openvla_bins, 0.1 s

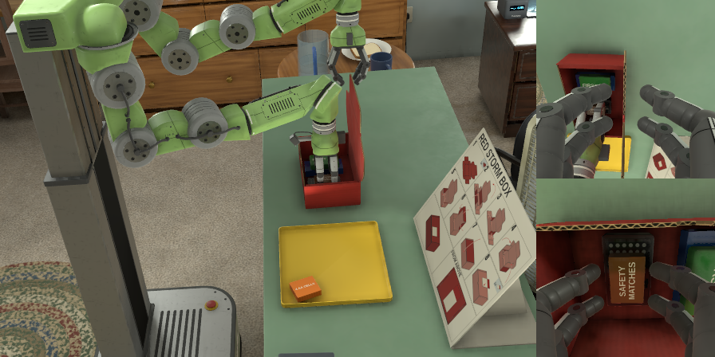R 155 -8 1889, 7 80 59, -3 -59 81, 47, tips 18 -31 147, 18 31 147, -18 31 146, -18 -31 146. L 220 -275 1926, 7 90 43, 100 -7 -1, 26, tips 18 21 147, 18 -22 147, -18 -21 146, -18 21 147. Base. Camera 1172, -8 -80 -59

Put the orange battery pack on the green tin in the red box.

127 123 112 128 132 132 95 128 128 128 128 128 128 128 128 128 128 128 128 128 128 128 128 128 128 53 128 128 128 128 128 128 128 128 128 128 128 128 128 128 128
